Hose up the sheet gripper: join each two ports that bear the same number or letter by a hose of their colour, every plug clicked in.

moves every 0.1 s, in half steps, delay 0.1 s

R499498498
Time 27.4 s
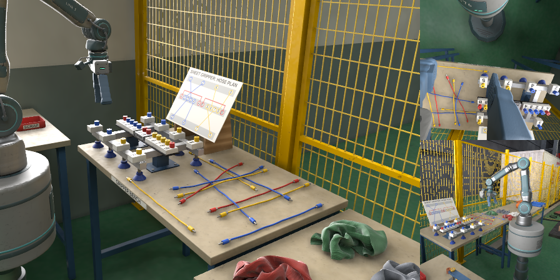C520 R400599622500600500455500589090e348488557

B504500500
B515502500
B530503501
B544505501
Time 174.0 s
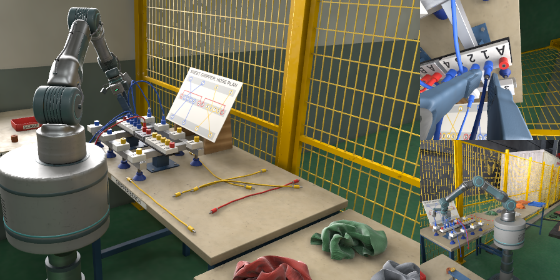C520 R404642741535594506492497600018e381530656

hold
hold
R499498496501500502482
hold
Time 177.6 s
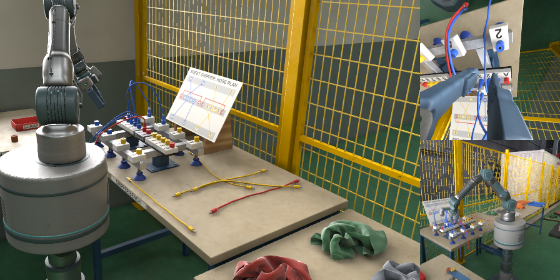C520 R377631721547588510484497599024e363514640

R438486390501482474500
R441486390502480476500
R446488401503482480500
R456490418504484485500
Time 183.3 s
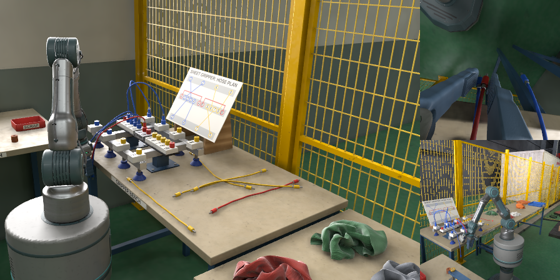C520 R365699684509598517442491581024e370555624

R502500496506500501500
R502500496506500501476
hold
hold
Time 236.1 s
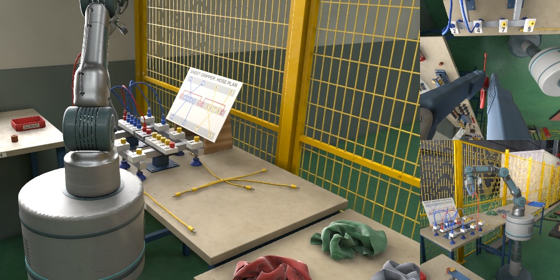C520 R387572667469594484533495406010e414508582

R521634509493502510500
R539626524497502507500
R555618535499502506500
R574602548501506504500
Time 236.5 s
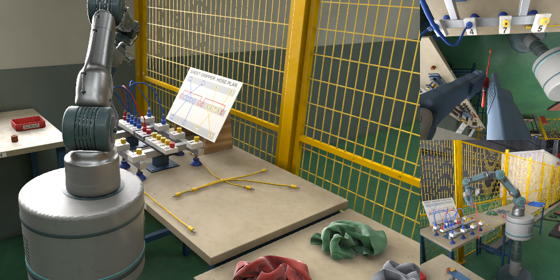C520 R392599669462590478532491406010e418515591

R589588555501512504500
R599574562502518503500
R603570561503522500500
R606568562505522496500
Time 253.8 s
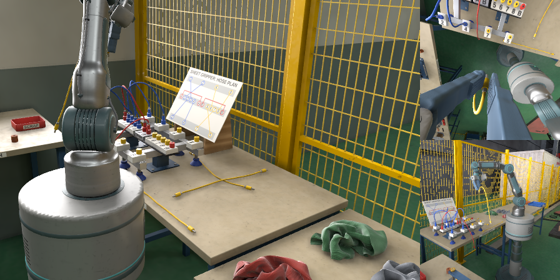C520 R404557649482597483557497418011e418497565

hold
hold
hold
hold
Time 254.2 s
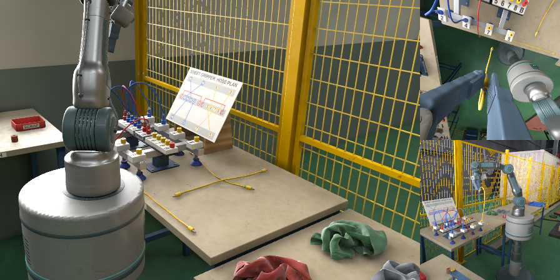C520 R403557649480596481559496419011e418498566

R499500498
hold
hold
hold
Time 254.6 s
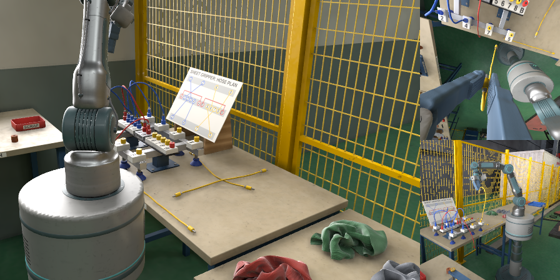C520 R403558649480596481559496419011e418498566

hold
hold
hold
R486534491495500506500
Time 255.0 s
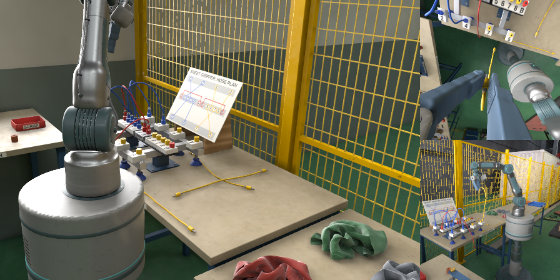C520 R403558649480596481559496419011e418498566

R473572483489500513500
R466608480484500516500
R468618483484502519500
R481624491486504518500
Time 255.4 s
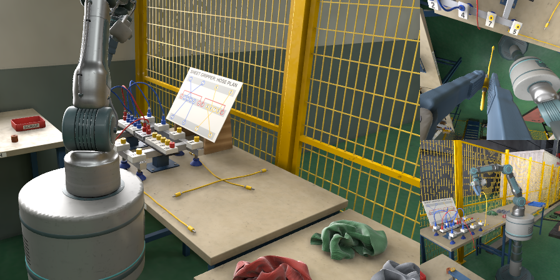C520 R398574646473593474559494420011e418499568

R502624503488504514500
R531616522492502506500
R555606539
R575592552502500496500
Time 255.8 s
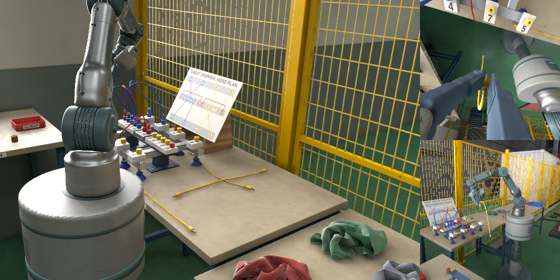C520 R400598649465587466558492419011e420506580

R582584559504500495500
R585574567507500493500
R586570571509498491500
R588564575510498493500
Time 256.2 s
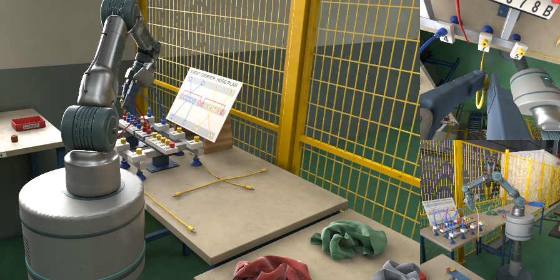C520 R414614660467589467558492419011e427519594

R588562577510498493500
R588562577
R581564572506500498500
R566562558506500501500
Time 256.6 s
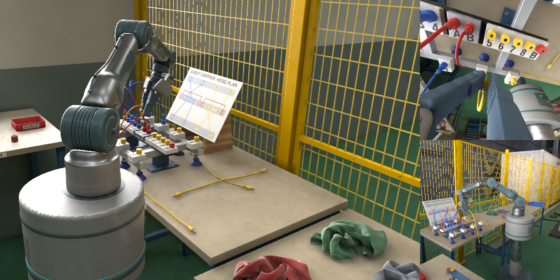C520 R434629678471591471559494420011e435536606

R550554543
R528542525503500500500
R514532512
R504518502
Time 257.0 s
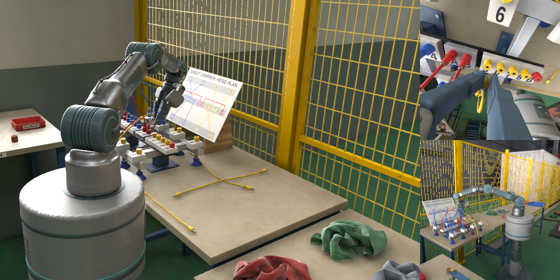C520 R443640687469591473559496420011e441555614

hold
hold
hold
hold
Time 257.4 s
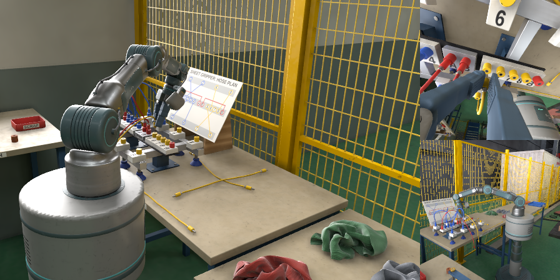C520 R443642687470591473559496420011e442557615

hold
R499496496
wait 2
R498504497
R495512496
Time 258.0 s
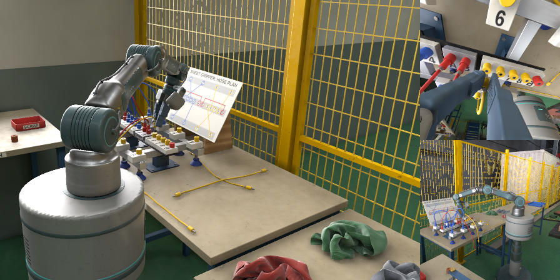C520 R443642687470591473559496420011e442557615

R495516496
R498512497
R499508496
R499508496
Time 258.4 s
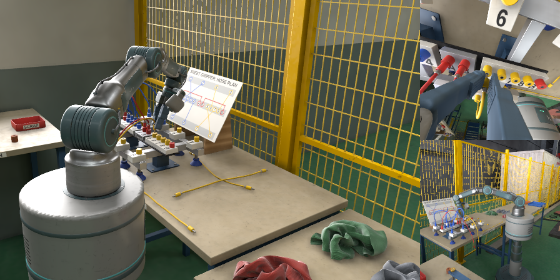C520 R443645687470591473559496420011e442559615

R499508496
R499508496
hold
hold
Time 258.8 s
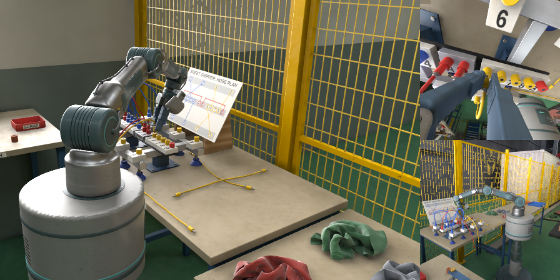C520 R443647687469591473559496420011e442559616

hold
R499510496
R499516496
R499520496
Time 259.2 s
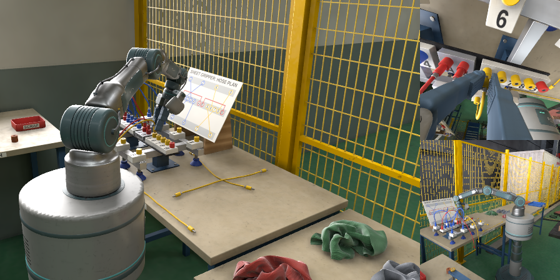C520 R443647687469591473559496420011e442560616

R499520496
R499524496
R499528496
R499522496
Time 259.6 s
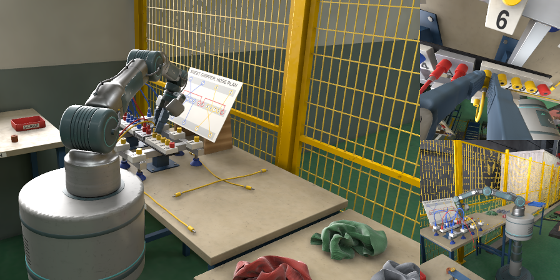C520 R443649687469591473559497420011e442562616

hold
hold
R499520496
R499512496
R499502496
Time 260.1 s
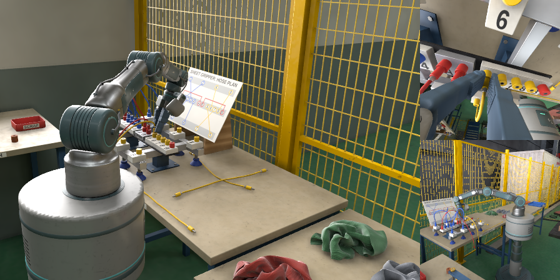C520 R443649687468591473559497420011e442563617

R499496496
R499492496
R499490496
hold
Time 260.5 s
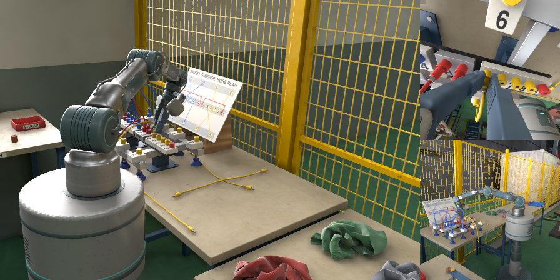C520 R443649687469591473559496420011e442561616

hold
R499490496500500500510
R499490496500500500509
hold
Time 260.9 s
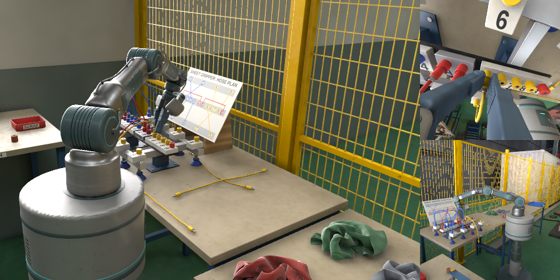C520 R443649687470591473559496420011e442560616

hold
hold
hold
R499500496
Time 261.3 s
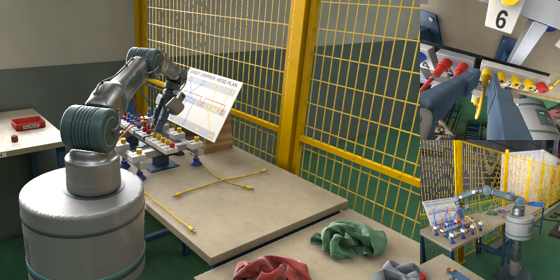C520 R443648687470591473559496419020e442560616

R501496492
R509484496501500502504
R521464509
R542446507496510498500
